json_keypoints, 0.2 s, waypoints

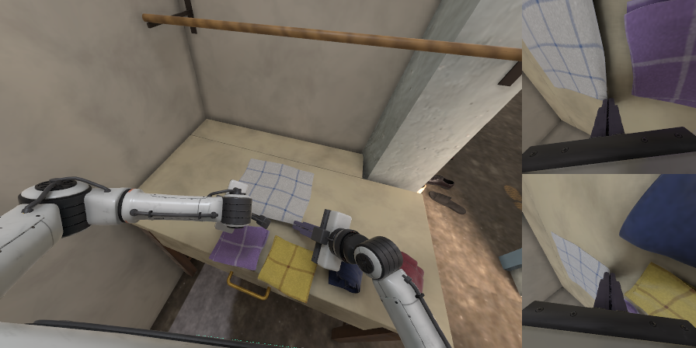R 434 -78 803, 55 44 -71, -83 22 -51, 2. L 494 154 804, 55 29 -78, -83 22 -50, 2. Base. Head 6 49. Camera 148 8 1357, 66 7 -75, 10 -100 0
{"right": {"points": [367.6, -131.3, 887.7, 442.6, -80.8, 808.0, 424.5, -75.9, 797.0]}, "left": {"points": [428.0, 119.0, 898.2, 485.0, 156.5, 798.8, 503.2, 151.7, 809.8]}, "base": [0.0, 0.0, 0.000], "head": [0.099, 0.850]}

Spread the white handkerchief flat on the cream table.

{"right": {"points": [363.1, -131.3, 891.8, 450.3, -83.8, 820.6, 412.8, -73.3, 796.5]}, "left": {"points": [424.7, 121.3, 901.5, 472.9, 161.2, 796.6, 510.8, 150.7, 820.1]}}
